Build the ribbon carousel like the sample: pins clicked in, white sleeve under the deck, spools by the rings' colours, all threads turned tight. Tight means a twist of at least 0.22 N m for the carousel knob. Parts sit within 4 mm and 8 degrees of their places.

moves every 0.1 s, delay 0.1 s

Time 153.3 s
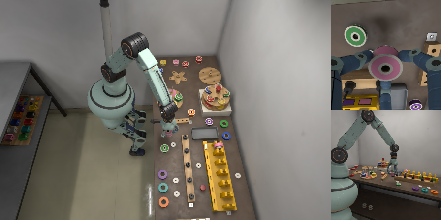C555 R507787416500600499553501585046t500469646i526515646m473515646e466662465

R506492552501504501500
R506491552501504500500
R506491551501503500500
R506492552501503500500
R506492552501503500500
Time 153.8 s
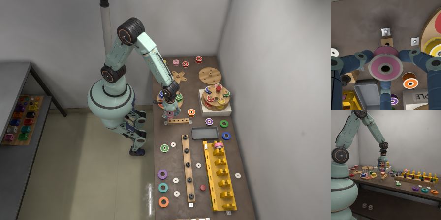C555 R510783445500600499559501581046t500469646i526515646m473515646e460655480

R506491552501503500500
R506491551501504500500
R506491551501504500500
R506492551501503500500
R506492553501503500500
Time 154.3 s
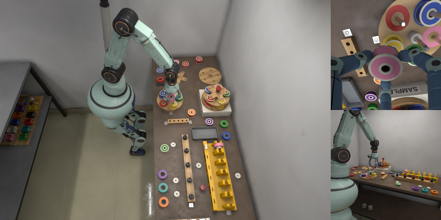C555 R513778473500600499564501577046t500469646i526515646m473515646e454652490

R507492551501503500500
R507497547501503500500
R505504541501503500500
R504511528
R503515513501501500500
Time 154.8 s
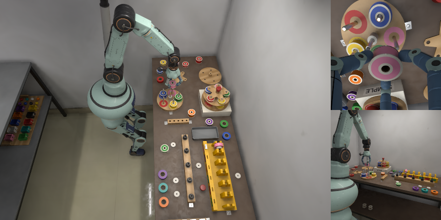C555 R515777498500600499568501573046t500469646i526515646m473515646e455652495

R502512505
R500507501
R500503500
hold
hold
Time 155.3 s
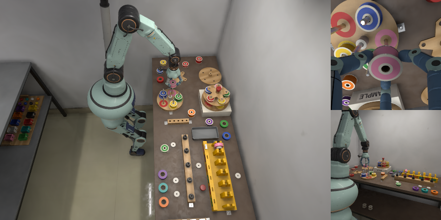C555 R516782501500600500569500573046t500469646i526515646m473515646e458654495

R500503500
R500507501
R500509501
R500510501
R500511500
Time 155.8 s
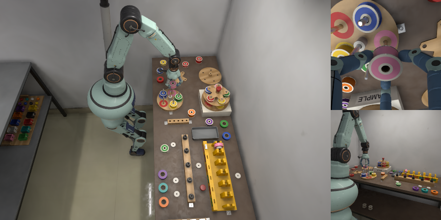C555 R516785501500600500569500573046t500469646i526515646m473515646e461655495

R500513500
R500519500
R500525500
R500526500
R499524500
